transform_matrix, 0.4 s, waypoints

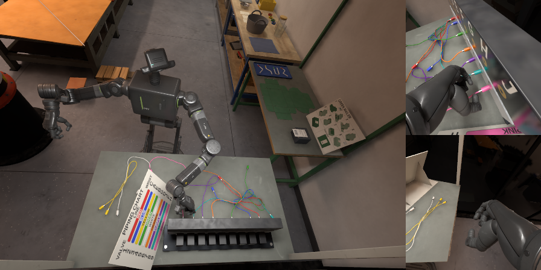R 372 -371 1163, 6 35 -93, 99 -17 0, 14, tips 18 26 106, 17 68 108, 6 44 74, -10 40 66, -22 40 59. L 614 313 925, 40 -15 -91, 14 -97 21, 14, tips 18 -26 107, 17 -67 108, 6 -44 73, -10 -41 62, -22 -40 57. Base. Camera 846 277 2057, -58 5 -81, -12 98 15
right matrix: 0.158 0.986 0.060 0.372 0.920 -0.169 0.354 -0.371 0.359 0.000 -0.933 1.163; gripper: 0.014; thumb: 0.018 0.026 0.106; index: 0.017 0.068 0.108; middle: 0.006 0.044 0.074; ring: -0.010 0.040 0.066; little: -0.022 0.040 0.059
left matrix: 0.908 0.135 0.397 0.614 0.208 -0.967 -0.146 0.313 0.364 0.215 -0.906 0.925; gripper: 0.014; thumb: 0.018 -0.026 0.107; index: 0.017 -0.067 0.108; middle: 0.006 -0.044 0.073; ring: -0.010 -0.041 0.062; little: -0.022 -0.040 0.057
base: 0.000 0.000 0.000

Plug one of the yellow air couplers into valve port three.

right matrix: 0.158 0.986 0.061 0.371 0.920 -0.170 0.353 -0.371 0.358 0.001 -0.934 1.163; gripper: 0.015; thumb: 0.017 0.026 0.107; little: -0.021 0.040 0.059
left matrix: 0.928 -0.091 0.362 0.555 -0.039 -0.988 -0.150 0.300 0.371 0.125 -0.920 0.962; middle: 0.006 -0.044 0.074; ring: -0.010 -0.040 0.066; little: -0.021 -0.040 0.060
